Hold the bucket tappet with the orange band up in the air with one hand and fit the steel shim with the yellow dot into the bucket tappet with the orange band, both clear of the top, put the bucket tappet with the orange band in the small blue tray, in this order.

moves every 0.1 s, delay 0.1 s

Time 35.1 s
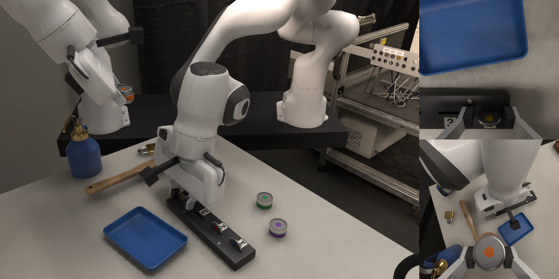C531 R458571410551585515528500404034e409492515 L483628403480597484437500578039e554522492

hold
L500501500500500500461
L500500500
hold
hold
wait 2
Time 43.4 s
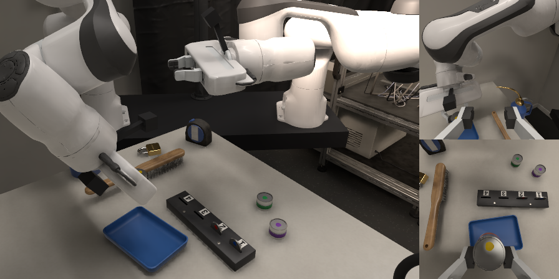C531 R466607380538585537570501428034e417526470 L481559416404500472472499596041e622561478

R500543496
R501529499 L500500500
R500512501
R500503501
hold
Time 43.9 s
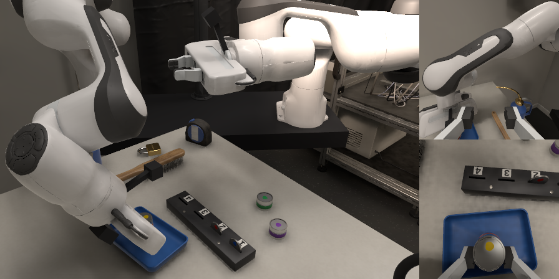C531 R467624379538585537570500428034e418532466 L481559417404500472472499596041e622561478

hold
R500508499
R500516500
R500518500
R500512500 L500500500
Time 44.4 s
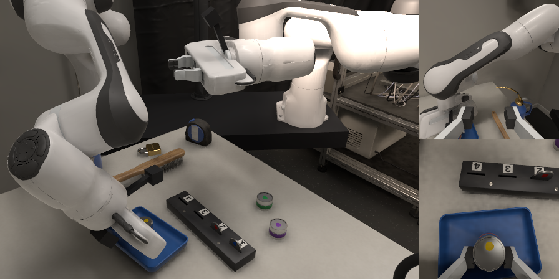C531 R467628379538585537570500428034e418534465 L481559417404500472472499596041e622561478

R500508500
R500507501500500500513
R500504500
hold
hold
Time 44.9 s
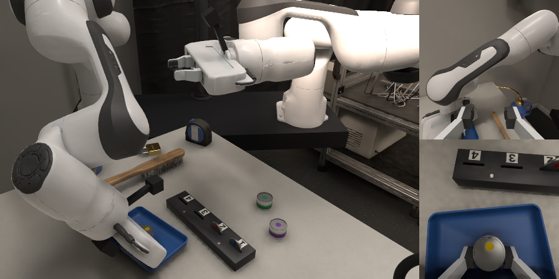C531 R467632379538585537569500428034e418536464 L481559417404500472472499596041e622561478

hold
hold
hold
hold
R499492499
R497481498
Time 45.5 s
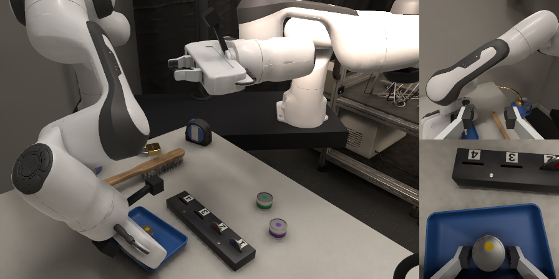C531 R467632379538585537569500428047e418536464 L481559417404500472472499596041e622561478

R495470495
R494466494
R493460493
R492455493
R493462493
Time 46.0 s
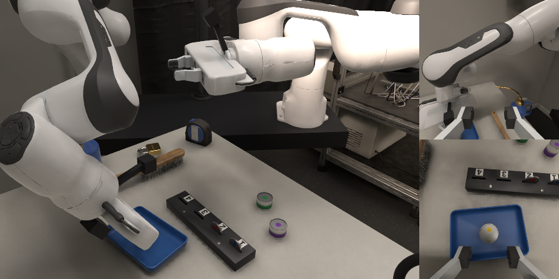C531 R464616376538585537569500428047e416531467 L481559417404500472472499596041e622561478

R496475496
R499490499
R500497499
R500501500
hold
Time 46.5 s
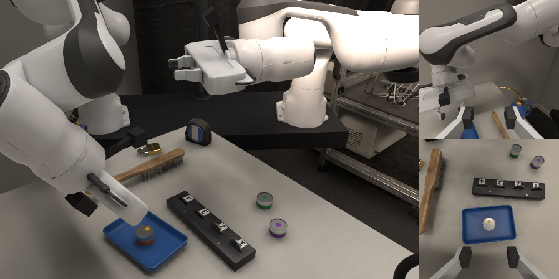C531 R462604374538585537569500428047e415528468 L481559417404500472472499596041e622561478

hold
hold
hold
hold
hold
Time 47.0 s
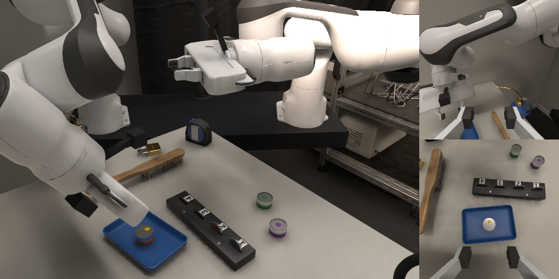C531 R462604374538585537569500428047e415528468 L481559417404500472472499596041e622561478

hold
hold
hold
hold
